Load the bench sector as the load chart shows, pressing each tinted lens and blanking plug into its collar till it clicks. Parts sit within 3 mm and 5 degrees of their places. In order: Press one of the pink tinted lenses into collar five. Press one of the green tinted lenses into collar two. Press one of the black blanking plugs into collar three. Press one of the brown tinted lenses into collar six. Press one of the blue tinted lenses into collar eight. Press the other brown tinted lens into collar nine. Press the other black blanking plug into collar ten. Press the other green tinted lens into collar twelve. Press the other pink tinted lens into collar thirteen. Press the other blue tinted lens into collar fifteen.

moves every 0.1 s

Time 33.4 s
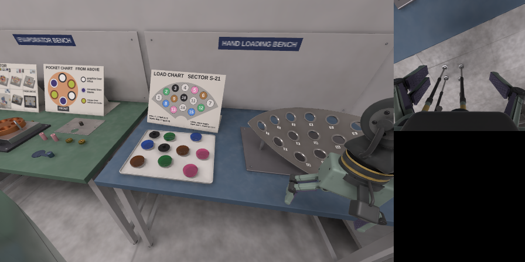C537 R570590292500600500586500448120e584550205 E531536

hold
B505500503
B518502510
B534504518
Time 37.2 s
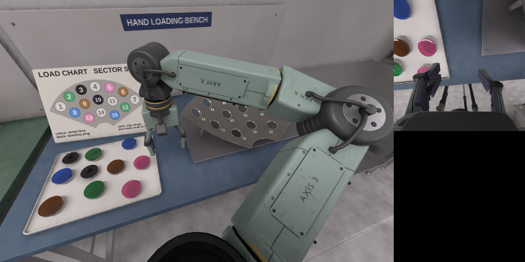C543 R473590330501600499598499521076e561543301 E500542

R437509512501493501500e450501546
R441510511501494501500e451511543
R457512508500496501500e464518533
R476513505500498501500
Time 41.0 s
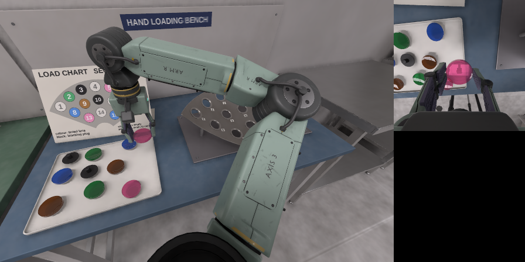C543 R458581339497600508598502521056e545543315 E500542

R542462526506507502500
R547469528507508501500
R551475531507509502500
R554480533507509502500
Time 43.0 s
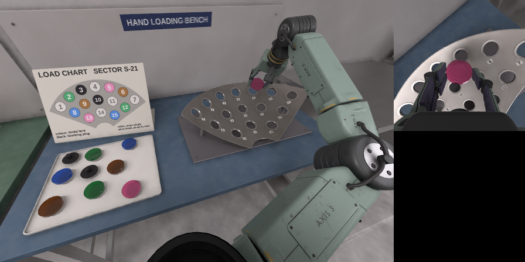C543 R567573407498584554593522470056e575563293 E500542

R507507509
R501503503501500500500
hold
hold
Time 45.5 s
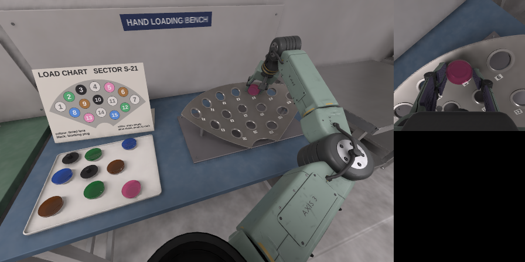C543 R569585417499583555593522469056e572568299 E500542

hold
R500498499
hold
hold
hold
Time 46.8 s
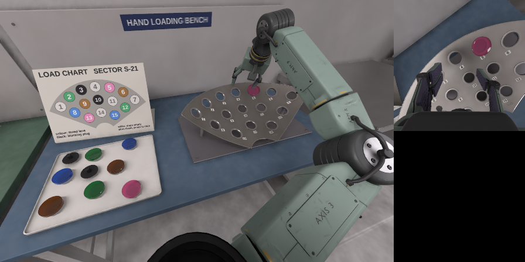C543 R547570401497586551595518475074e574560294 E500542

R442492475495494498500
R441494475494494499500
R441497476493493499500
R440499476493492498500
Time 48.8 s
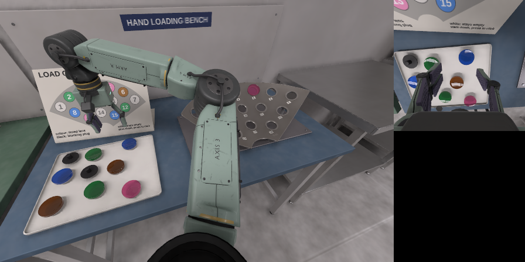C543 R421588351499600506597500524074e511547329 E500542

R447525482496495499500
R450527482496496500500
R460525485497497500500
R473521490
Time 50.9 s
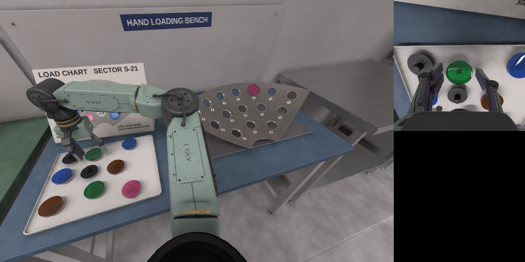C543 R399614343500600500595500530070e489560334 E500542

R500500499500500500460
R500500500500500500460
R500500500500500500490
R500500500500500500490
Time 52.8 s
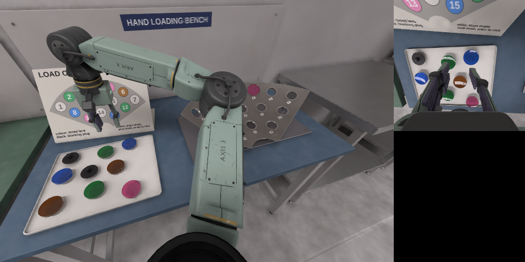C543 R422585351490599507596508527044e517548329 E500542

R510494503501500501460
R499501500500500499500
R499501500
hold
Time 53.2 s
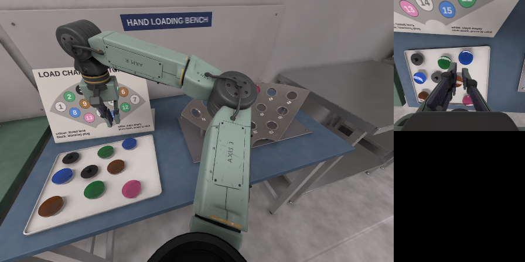C543 R428582353488599508596509526007e519547328 E500542

hold
R493502497500500500540
R485504494499499499540
R473513490498498496540
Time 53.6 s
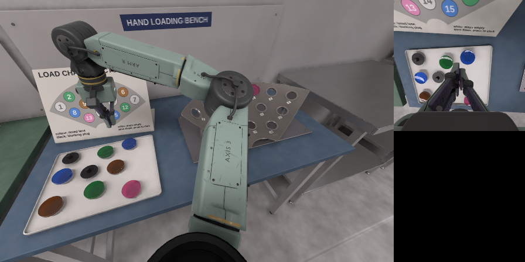C543 R425582352489599508596509526002e516547329 E500542

R466523488496498494540
R468533488496497494540
R475538490496497494540
R486533494497498496540
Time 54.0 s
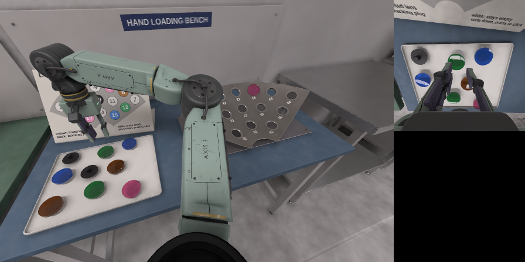C543 R412596347498600501596501530035e501551332 E500542

R494521497499499498539
R499510499
R500503500500500500500
hold
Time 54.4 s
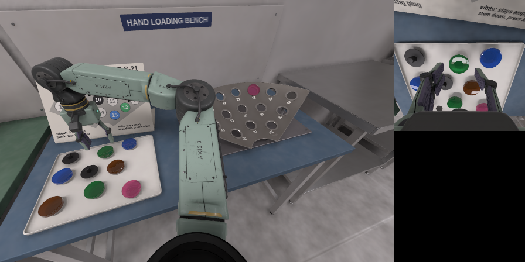C543 R410601346500600500595500530071e498554333 E500542

hold
R500505500
R499512500
R499522500
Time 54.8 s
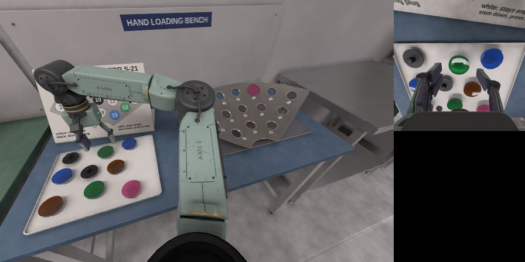C543 R410603346500600500595500530074e499555333 E500542

R500526499
R500523500
R500515500
R500508499
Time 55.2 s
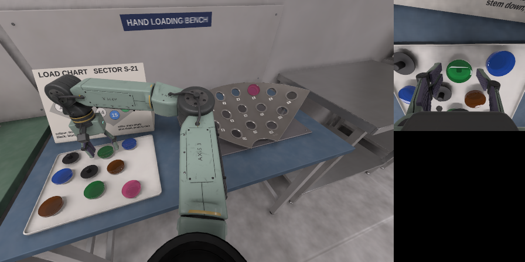C543 R410613346500600500595500530074e499560334 E500542

hold
hold
R500499501500500500460
R500500500500500500460
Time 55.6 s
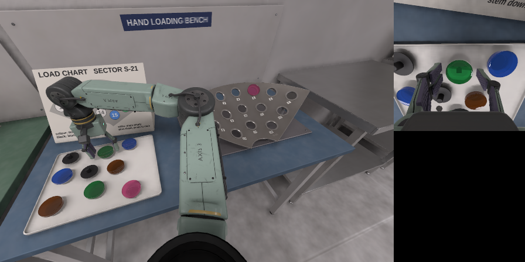C543 R410614346500600500595500530073e499560334 E500542

R500500500500500500460
R500500500500500500460
R500500500500500500460
R500500500500500500490
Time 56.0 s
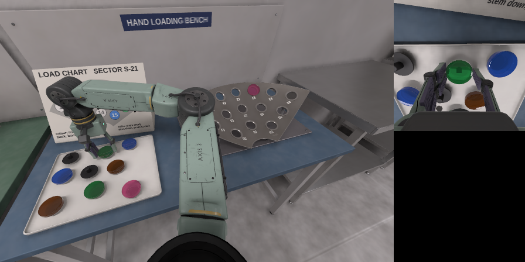C543 R410614346500600500595500530056e499560334 E500542

R500500500500500500490
R500500500500500500490
hold
hold
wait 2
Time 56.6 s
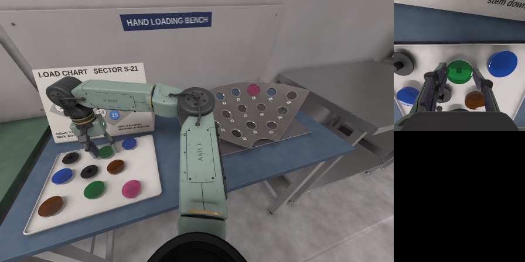C543 R410614346500600500595500530056e499560334 E500542

R500491500
R501481501
R507471502501500501500
R515465505501501502500
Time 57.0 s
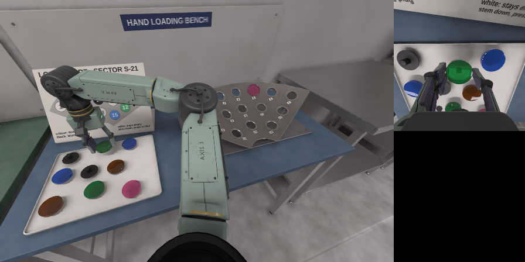C543 R412605347499600501595501530056e501556333 E500542

R527460510502502504500
R537457513503502505500
R543459515503502505500
R545463516503503506500
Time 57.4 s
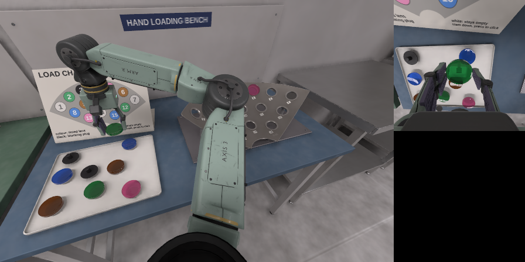C543 R428587353491599506596507527056e516550330 E500542

R548466518504503507500
R551468518505504507500
R553472519505504507500
R553476519505503507500
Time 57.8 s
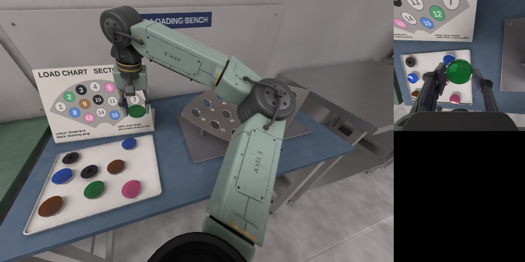C543 R450574360480597514596516523056e538549322 E500542

R553480520505503507500
R556483521505504508500
R557488521505504508500
R556492521505504507500
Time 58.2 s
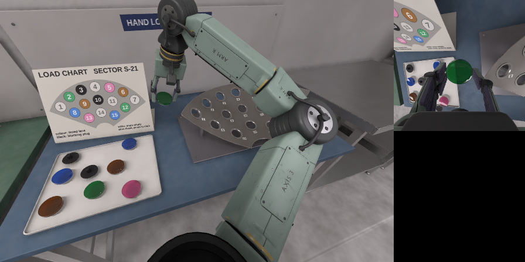C543 R474567369470593522594526520056e556555312 E500542

R556496521505503507500
R558500522505503507500
R557506522505503507500
R556511522504503506500
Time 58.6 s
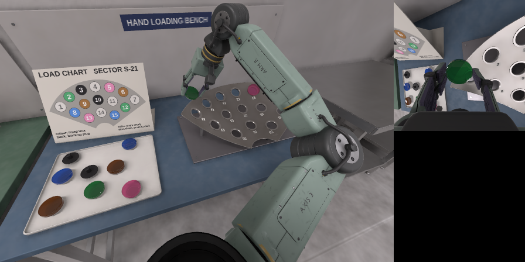C543 R499568379461587530592535518056e568565303 E500542

R553517521504503505500
R545521520503503504500
R530521515502502502500
R516516510501501501500
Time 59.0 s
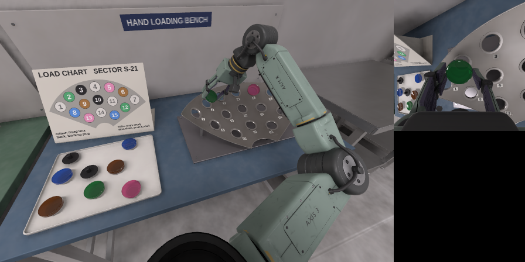C543 R515576386457584534590540516056e574575297 E500542

R506509505
hold
hold
hold
hold
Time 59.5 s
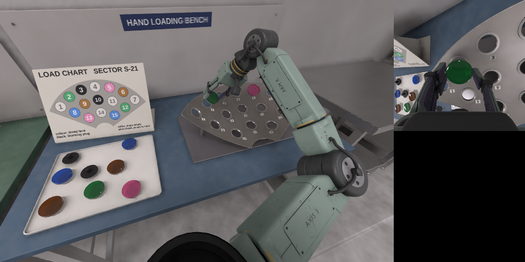C543 R517578387457583535591539516056e575577297 E500542

R497504502
R495508504
R493511505
R493512505501500501500
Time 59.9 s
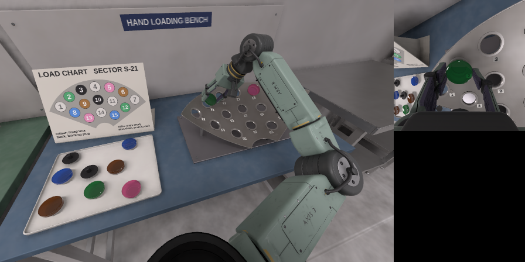C543 R515582389457583535590540516056e574578298 E500542

R494511505
R495510504
R495509503
R496508503
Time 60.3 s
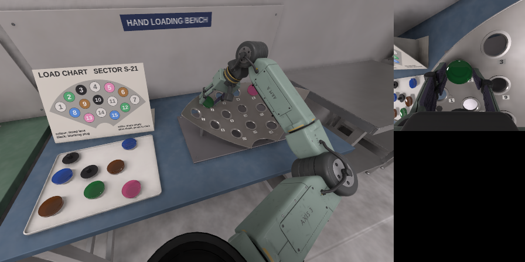C543 R513585390457583536590540516056e574581299 E500542

R496508504
R495510504
hold
R496509504
R498505502
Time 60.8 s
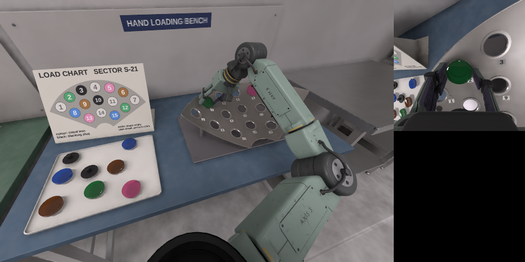C543 R513585391457583536590540516056e573581299 E500542

R500500500
R501498499
R501497499
hold
hold
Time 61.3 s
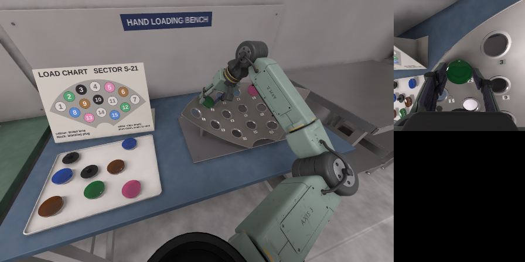C543 R513585390457583536591539516056e574580298 E500542

R501497499500499500513
hold
hold
hold
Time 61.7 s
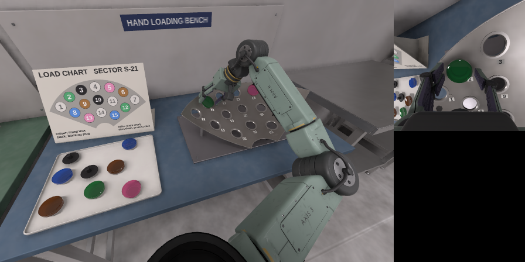C543 R514584390457583536590539517069e574580299 E500542

hold
hold
R502496498
R505489495
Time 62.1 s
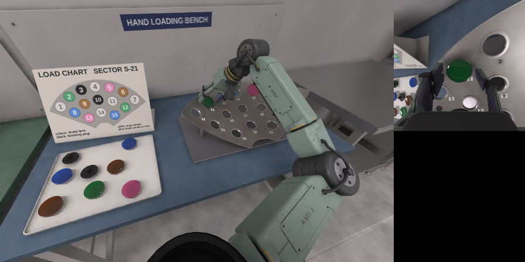C543 R514583389457583535590539517069e574580298 E500542

R503482491
R496478486499500499500
R481477481498499498467
R463478478498498497500
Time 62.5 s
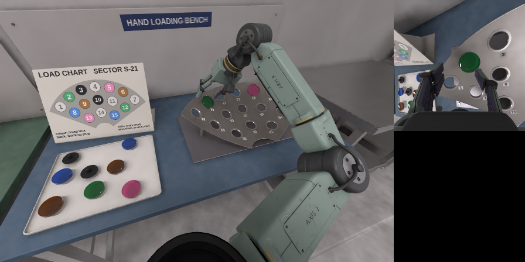C543 R511575384458584534591539517068e574574298 E500542

R450484477497498495500
R444489477496498495500
R443494479496498495500
R443498480496497495500
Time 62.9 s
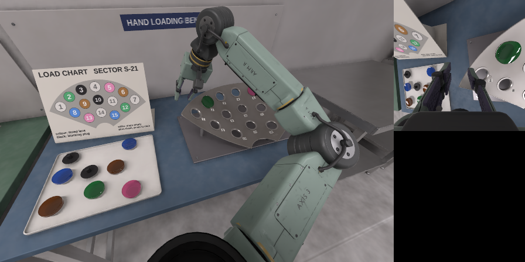C543 R485569373464589528593532518036e567564305 E500542

R442500480496497494500
R441502480496497494500
R442504481496497494500
R442505482495497494500
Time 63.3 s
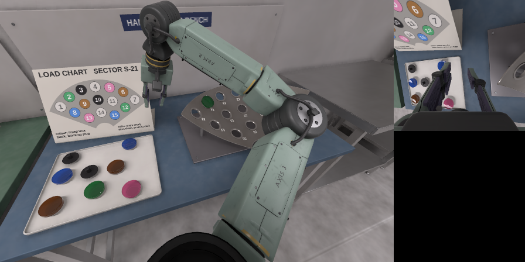C543 R460571365473594521595523520036e552554315 E500542

R443507482495497494500
R442509481496497494500
R442510482496497494500
R442512482496497494500
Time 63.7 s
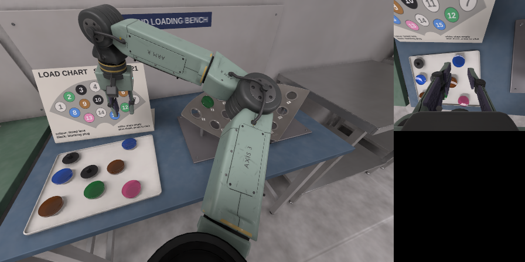C543 R437574358480597514596516522036e530547324 E500542

R444514483496497494500
R443515483496497494500
R444517484496497494500
R445518484497497495500
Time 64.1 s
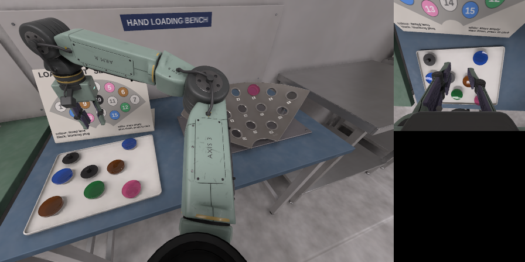C543 R410582349491599506596507526036e504545329 E500542

R446520484497498496500
R446523484497498496500
R447528485497498496500
R452531487498498497500
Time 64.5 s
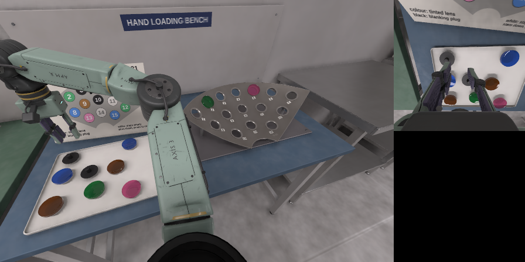C543 R387592342498600501596501529036e478549328 E500542

R463529490499499498500
R478524494499499499500
R490516498
hold
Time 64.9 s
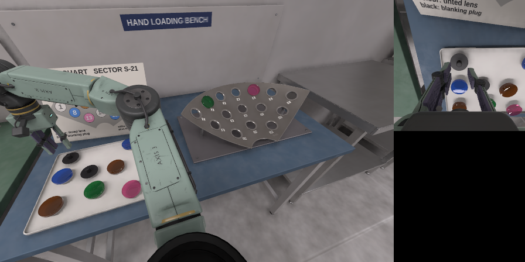C543 R378601340500600500595500530036e466554326 E500542

R500502501
hold
hold
R500505501
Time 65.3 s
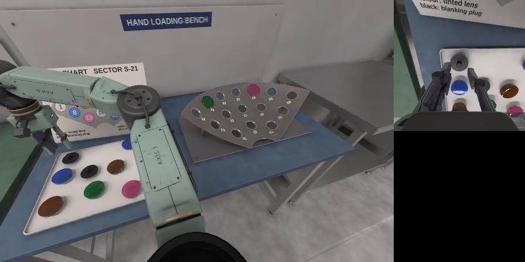C543 R378601340500600500595500530036e467555326 E500542

R499512501
R499522501
R500528500
R500523500
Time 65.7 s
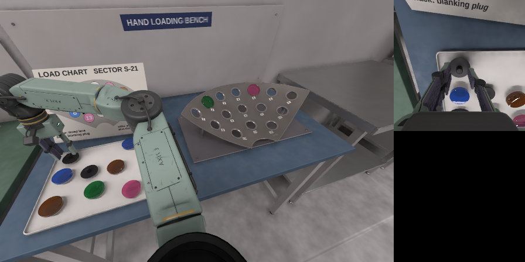C543 R378611340500600500595500530036e467559327 E500542

R500516500
R500508500
hold
hold
R500500500500500500464
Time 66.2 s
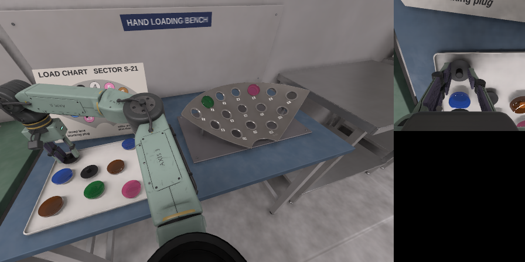C543 R378614340500600500595500530036e468561328 E500542

hold
hold
hold
hold
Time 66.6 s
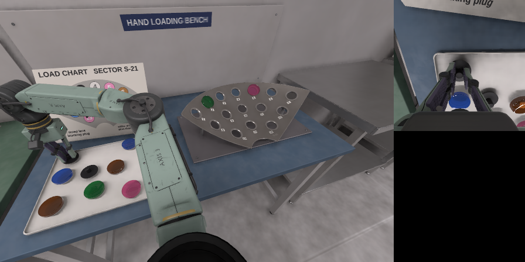C543 R378614340500600500595500530015e468561328 E500542

hold
hold
hold
hold
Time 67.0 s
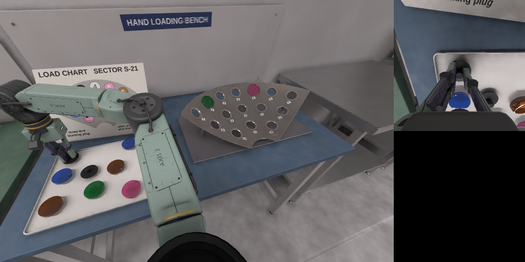C543 R378614340500600500595500530014e468561328 E500542

hold
R500490500
R502480500
R509468503501501500500
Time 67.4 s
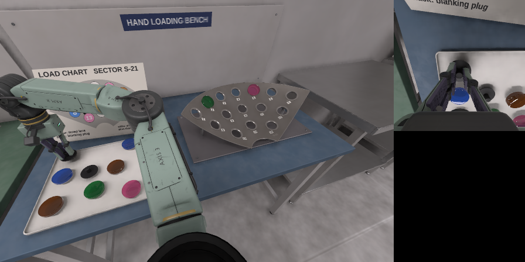C543 R379608340499600500595501530014e468559328 E500542

R519461507502501501500
R533458512502502502500
R544461515503503503500
R551465518503503503500
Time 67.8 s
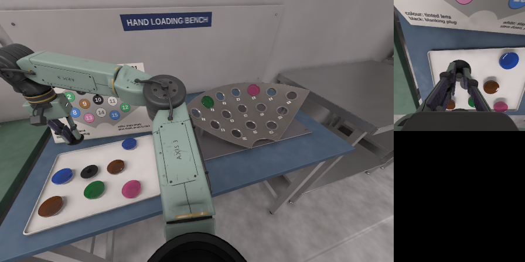C543 R394591346495600505596503527014e481550329 E500542

R554468518503503503500
R555472519503504504500
R556475520504504504500
R557478521504504504500
